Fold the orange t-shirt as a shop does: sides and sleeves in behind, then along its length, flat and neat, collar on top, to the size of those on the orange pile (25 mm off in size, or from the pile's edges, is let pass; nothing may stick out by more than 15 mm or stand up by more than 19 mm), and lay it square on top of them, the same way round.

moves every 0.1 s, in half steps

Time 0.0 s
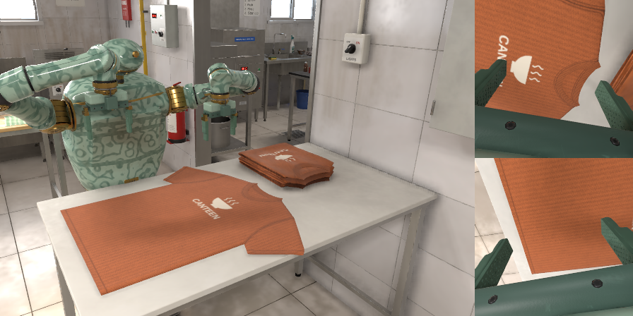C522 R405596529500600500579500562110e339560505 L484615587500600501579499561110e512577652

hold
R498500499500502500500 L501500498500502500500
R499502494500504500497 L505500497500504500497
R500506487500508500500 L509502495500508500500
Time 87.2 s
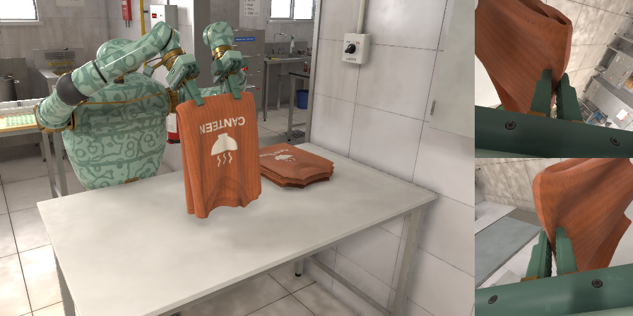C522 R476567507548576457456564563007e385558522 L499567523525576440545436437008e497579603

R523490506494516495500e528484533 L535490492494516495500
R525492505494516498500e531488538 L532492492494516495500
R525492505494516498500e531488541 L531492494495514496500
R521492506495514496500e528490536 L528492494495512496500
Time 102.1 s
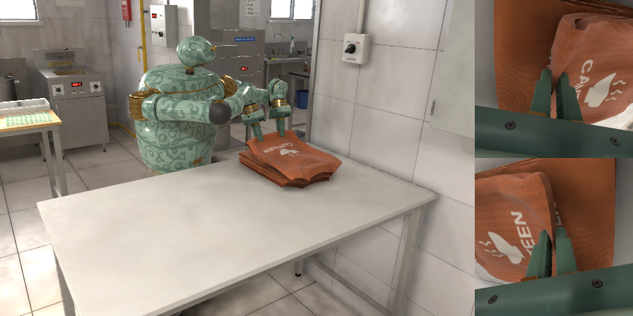C522 R526641653530593480448534579007e483595596 L550641669507593464552466421008e547614757

R485520524505500504500e503530513 L484520523506500502500
R486516520503500503500e502526510 L486516520506500502500
R489514517503500503500e501522508 L488514518
R489510514504500501500e501518506 L490510515503500503500
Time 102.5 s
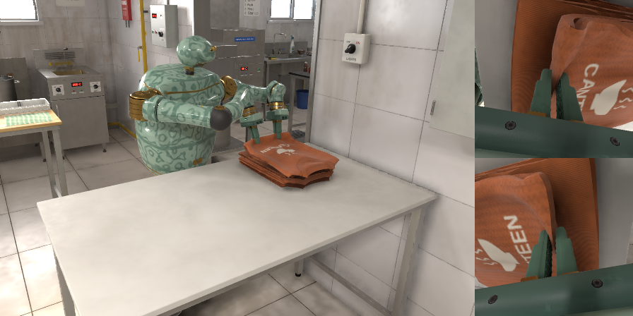C522 R523645657528594482447530580007e484601599 L547645673505594468552470420008e544612761

R491508511e499514504 L491508511
R494506508502500501500 L495506506502500501500
L499502504
hold
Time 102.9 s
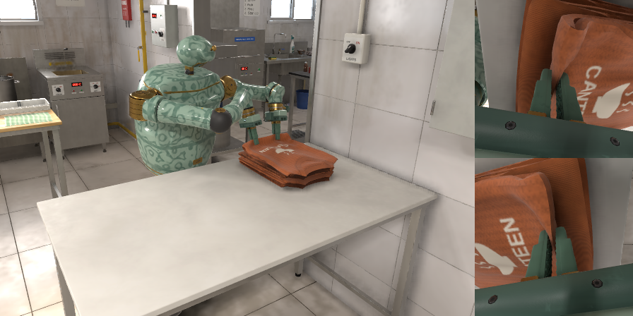C522 R522646659527595484447529580007e484603599 L546646675504595468553471420008e543611763

hold
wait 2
R497502503 L496502502
R496506505500498500500 L495504503
R495508506 L495506506
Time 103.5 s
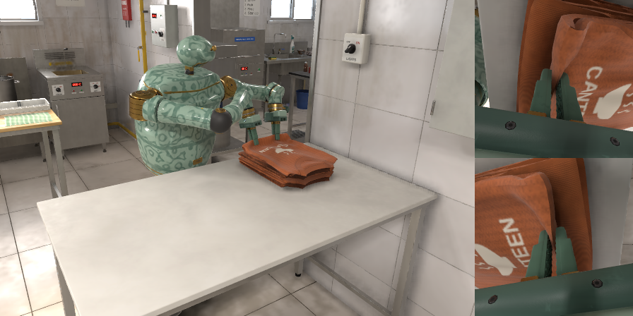C522 R522647659527595484447529580007e484603600 L546647675504595468553471420008e543610763

R494506508 L495508509
R494506508 L494506508
R495504506 L494504508
R497502503 L496502505
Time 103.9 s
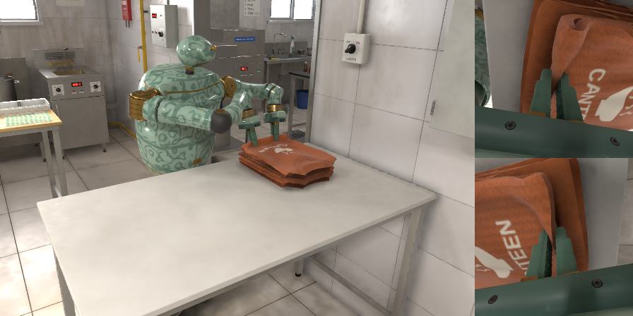C522 R521648661527595484447529579007e484604601 L545648677504595468553471420008e542608765

hold
hold
hold
hold
R497500500
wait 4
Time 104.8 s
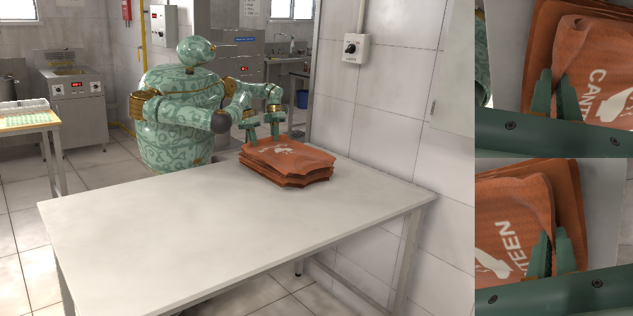C522 R521648661527595484447529579007e484604601 L545648677504595468553471420008e542608766

R499500502500500500521 L499498502500500500520
L499500502
R499498502501502498500
R496496505503502500500 L499498504503500500500
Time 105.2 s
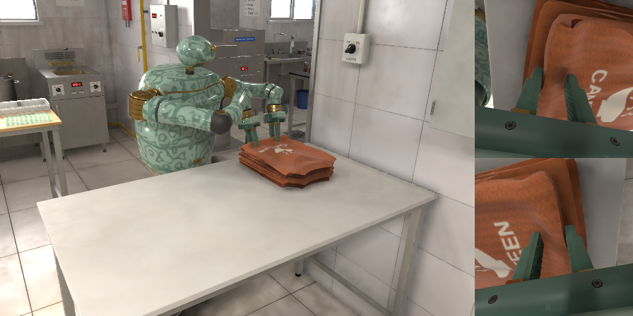C522 R521648661528595484447529580028e484605601 L545648677504595468553471420028e541607766

R494494508506500502500 L497494507506500502500
R493490512507500503500 L491490511506500505500
R491488514509500505500 L489488514509498508500
R488486518509500508500 L488486518512500507500
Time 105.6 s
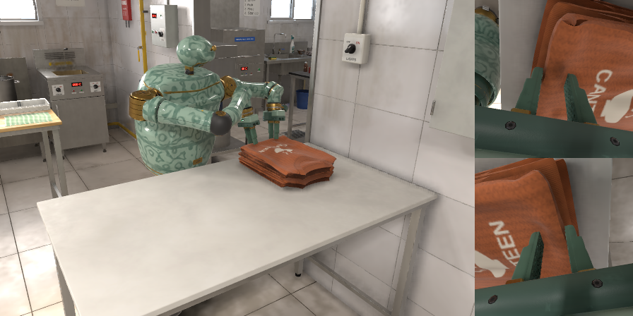C522 R519646663525596489447523581028e484606601 L543646679501597474554478419028e542607765

R486484520511500509500 L486484520512500507500
R486484520512500507500 L485482521512500507500
R485482519512500507500 L486480520512500507500
R487476516512500507500 L489476517509500508500
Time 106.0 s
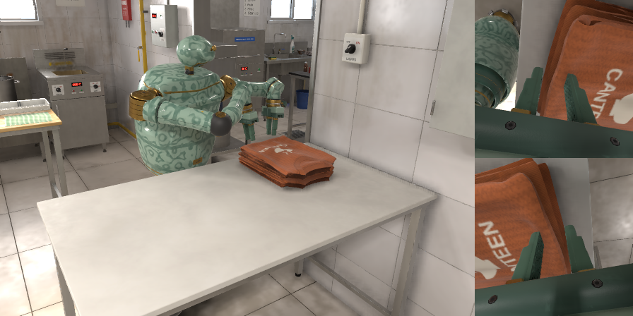C522 R516643667519598497446513583028e484607602 L540642684496598482555487417028e544605764

R491470514509498505500 L490472512508500506500
R495464509506498505500 L494464508506500505500
R497458503505500504500 L497460503505500504500
R502454494 L501456496
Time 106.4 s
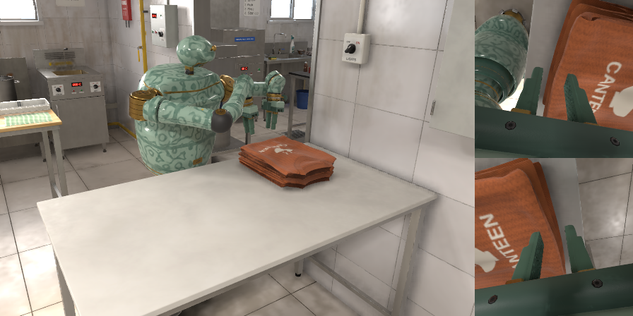C522 R515635669516599502445507583028e484604602 L540635685492599486555492417028e546604762

R505454491 L505454491
R507460488498500499500 L507460488
R506470489497500497500 L506470489498500499500
R503482493 L503482493
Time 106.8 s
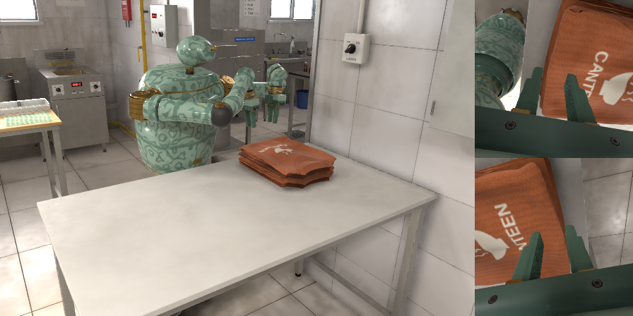C522 R517627666517599501445508583028e485597601 L541627682493599486555492417028e549603757

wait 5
L497500500
hold
L498500499
hold
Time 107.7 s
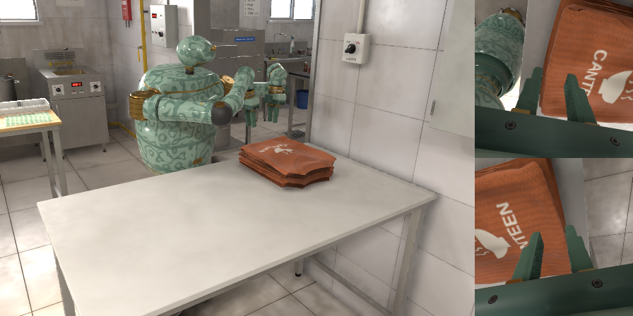C522 R517627666517599501445509583028e485597601 L541627682493599485555492417028e550603756

hold
R504498495 L502500501
R509498492500500500503 L506500502501500498497
R514498486 L509500502503498497500
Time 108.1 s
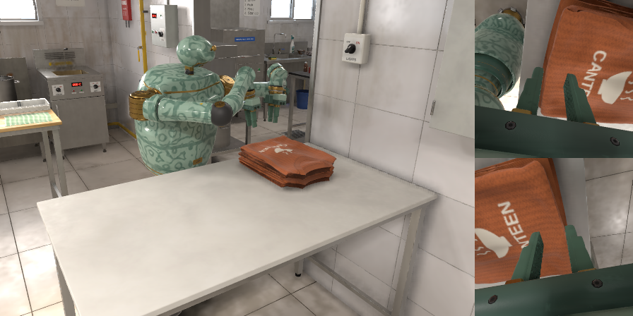C522 R518627665517599501445508583031e484596601 L542627682493599486555492417025e550603756

R521498481 L512502502
R529496474497500500500 L516504503502500494500
R535496467497500500503 L520506504503500493495
R540498463499500502500 L522510505505500494500
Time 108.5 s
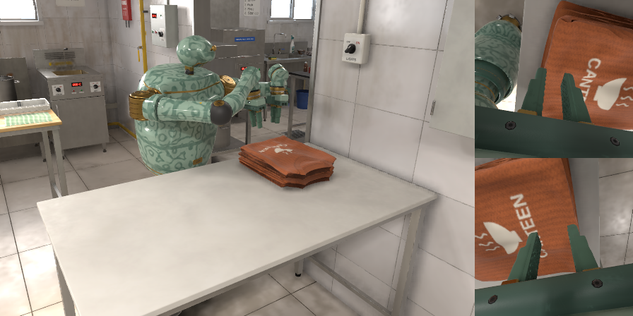C522 R524627660516599500445509583034e484595598 L545628683497599488555491417020e550603756

R545498457499500502503 L523516503505498494497
R547498455e497482487 L520520504505498494500
R548500457497500500503 L517522504506500492497
R548502457 L515522504506500492500
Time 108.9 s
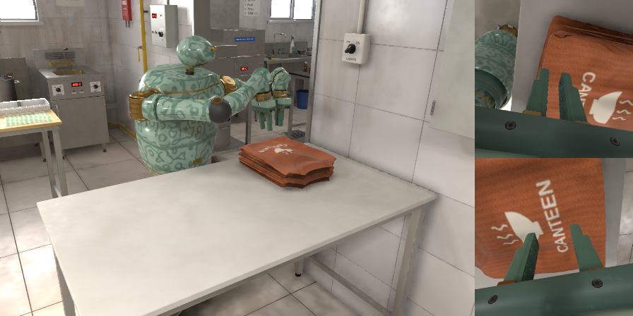C522 R534627651515599499445509583040e483592596 L550632684501600492555492417014e550605755

R548504457 L513524503505498494500
R544510458e498490496 L510526503505498494500
R544514458497502500500e499488502 L509526502503500493500
R542518457 L506526502
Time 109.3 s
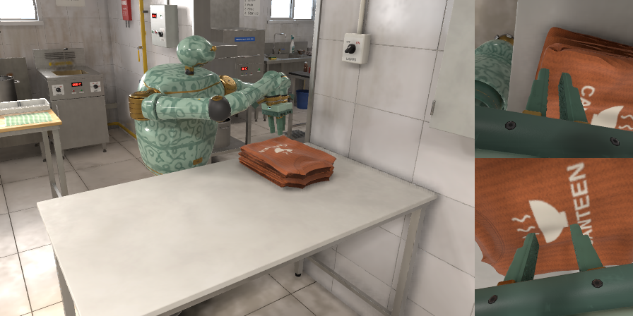C522 R544629642515599498445510583040e483590596 L552638684506600495556493417014e550607755

R540526460 L504528501501500498500
R535538467 L504528501
R528546471 L503526500
R518548481 L502522501
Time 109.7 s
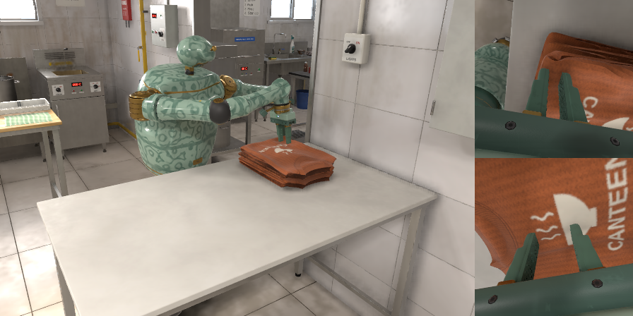C522 R552636635514599497445510583040e484594597 L553644684507600496556493417014e549610756

R510546490 L500520500
R504542495 L500518500
R501534498 L498516499
R498524499 L500510500
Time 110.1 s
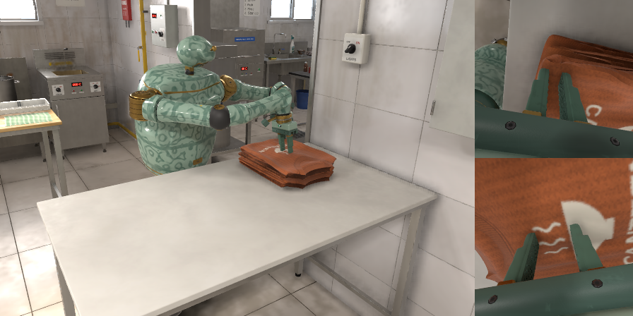C522 R553645633515599497445510583040e484599597 L553648684507600496556493417014e548612757

R499516502 L499506502
R500506500
R500502500
hold
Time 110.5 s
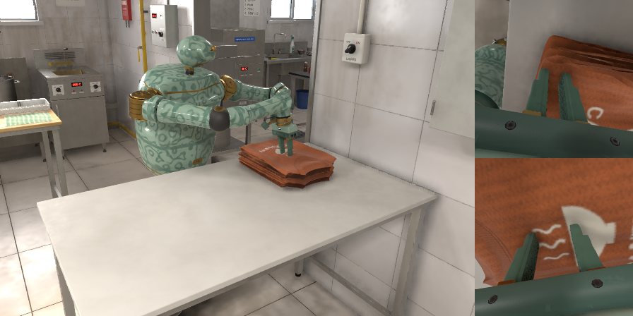C522 R553648633515599497445510583040e483601597 L553649684507600496556493417014e547612757

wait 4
L498500499
hold
R500502500 L500502500
hold
L500502500
hold
hold
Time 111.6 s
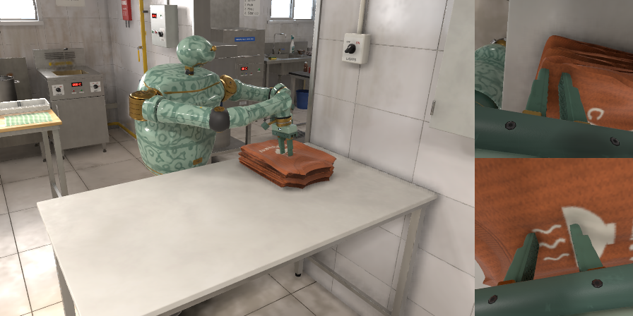C522 R553648633515599497445510583040e483601597 L553650684507600496556493417014e547612757

hold
R499502502 L499502502
hold
L500500500
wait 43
R500502500 L498502499
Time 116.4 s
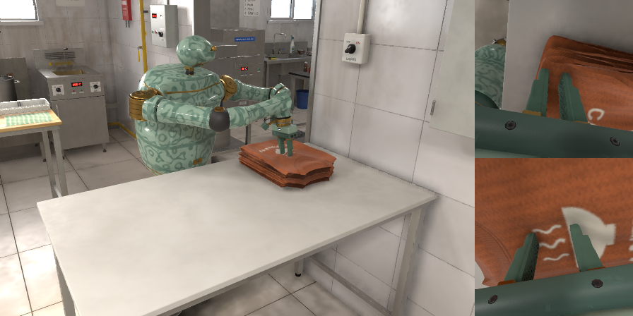C522 R553648634515599497445510583040e483601597 L553650684507600496556493417014e547612757

hold
R500502500 L500502500
R500502500 L500502500
R500504500 L500502500
L500502500
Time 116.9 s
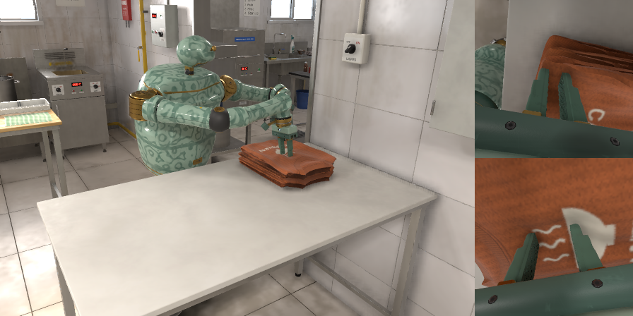C522 R553649634515599497445510583040e483601597 L553650684507600496556493417014e547613757

hold
R500502500 L500502500
L500504500
hold
R500502500
